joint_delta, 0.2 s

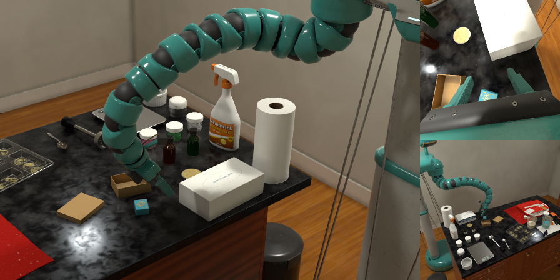R joints 63 35 -30 -11 9 -29 -10, 489 -421 74, -55 2 -83, 3 100 0, 76. Torso joints 841. Camera 1401 814 1073, -58 -66 -49, -76 65 3

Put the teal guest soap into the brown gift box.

R530487509520489489555496
